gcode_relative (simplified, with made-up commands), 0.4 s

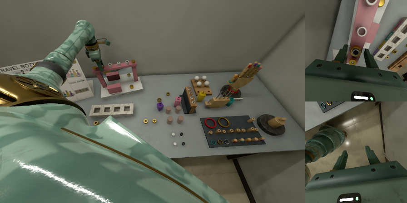R 332 -378 273, -1 0 -100, 51 -86 0, 54. L 382 646 209, -2 0 -100, -62 -79 1, 50. Base. Head 35 56. Camera 94 41 664, 46 32 -83, 57 -82 0

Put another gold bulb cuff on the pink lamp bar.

T2 G91 G1 X-8.3 Y-6.9 Z29.7
